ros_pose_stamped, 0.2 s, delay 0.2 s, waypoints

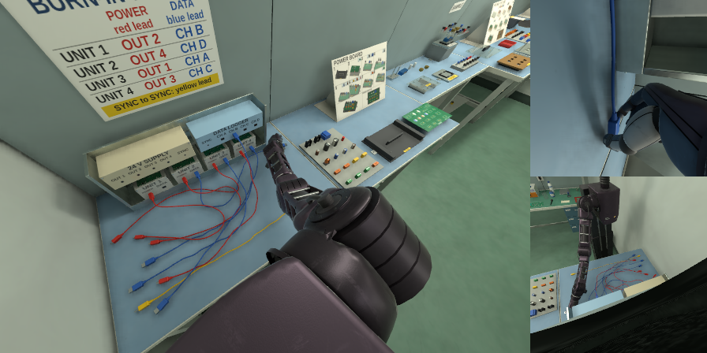R 498 -561 871, -15 -73 -67, 98 -20 0, 12, tips 13 22 105, 13 58 105, 5 36 62, -8 33 55, -18 33 50. Base. Head -45 55. Camera 102 -54 1525, 40 -40 -82, -71 -71 0
pose: {position: {x: 0.4979, y: -0.5612, z: 0.8709}, orientation: {x: 0.708, y: 0.577, z: -0.316, w: 0.258}}
gripper: {position: 0.0122}
thumb: {thumb_x: 0.0128, thumb_y: 0.0224, thumb_z: 0.1045}
index: {index_x: 0.0131, index_y: 0.0580, index_z: 0.1050}
middle: {middle_x: 0.0050, middle_y: 0.0364, middle_z: 0.0624}
ring: {ring_x: -0.0082, ring_y: 0.0335, ring_z: 0.0552}
little: {little_x: -0.0180, little_y: 0.0326, little_z: 0.0500}
base: {forward: 0.0000, left: 0.0000, turn_left: 0.000}
head: {pan: -0.784, tilt: 0.961}

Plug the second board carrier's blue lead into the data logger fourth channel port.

pose: {position: {x: 0.4987, y: -0.5617, z: 0.8709}, orientation: {x: 0.708, y: 0.577, z: -0.316, w: 0.258}}
gripper: {position: 0.0034}
thumb: {thumb_x: 0.0128, thumb_y: 0.0293, thumb_z: 0.1044}
index: {index_x: 0.0132, index_y: 0.0512, index_z: 0.1055}
middle: {middle_x: 0.0049, middle_y: 0.0368, middle_z: 0.0620}
ring: {ring_x: -0.0083, ring_y: 0.0336, ring_z: 0.0549}
little: {little_x: -0.0179, little_y: 0.0326, little_z: 0.0501}
base: {forward: 0.0001, left: 0.0000, turn_left: 0.000}
head: {pan: -0.782, tilt: 0.961}
